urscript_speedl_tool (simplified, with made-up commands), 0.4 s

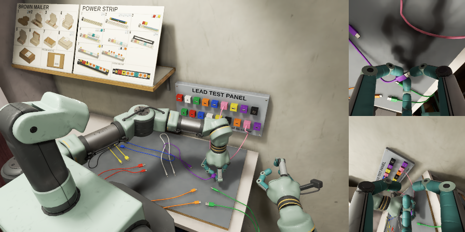R 301 599 553, 13 12 98, -2 99 -12, 26, tips 0 -21 132, 18 11 133, -18 10 133. L 132 761 671, 0 100 0, 84 0 54, 16, tips 0 15 132, 14 -8 132, -14 -8 132. Base. Camera 799, -3 56 83, 100 6 0

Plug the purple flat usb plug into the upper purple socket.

right: speedl(in_tool([-0.202, 0.027, 0.040, 0.02, -0.22, -0.02]), a=5)
right: rq_move(208)
right: set_thumb([0.000, 0.000, 0.000])
right: set_index([0.000, 0.000, 0.000])
right: set_middle([0.000, 0.000, 0.000])
left: speedl(in_tool([0.086, -0.097, -0.119, 0.07, -0.04, -1.15]), a=5)
left: rq_move(253)
left: set_thumb([0.000, 0.000, 0.000])
left: set_index([0.000, 0.000, 0.000])
left: set_middle([0.000, 0.000, 0.000])
set_base([0.000, 0.000, 0.000])
